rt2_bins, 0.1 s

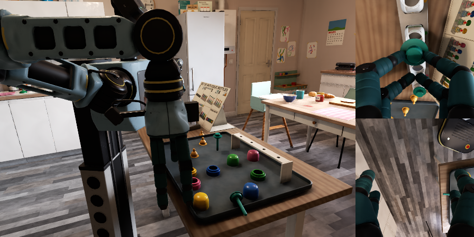R 291 -449 294, 0 0 -100, -34 94 0, 112, tips 19 -66 131, 19 66 131, -19 66 131, -19 -66 131. L 86 714 204, 0 0 -100, 82 57 0, 24, tips 18 19 131, 19 -21 131, -19 -7 128, -19 9 128. Base. Camera 374 -766 492, -19 94 -29, 98 18 -5

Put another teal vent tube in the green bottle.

0 128 128 128 128 128 128 0 128 128 128 128 128 128 128 128 128 128 128 128 128 128 115 128 128 128 234 128 128 128 128 128 128 128 128 128 128 128 128 128 128 128
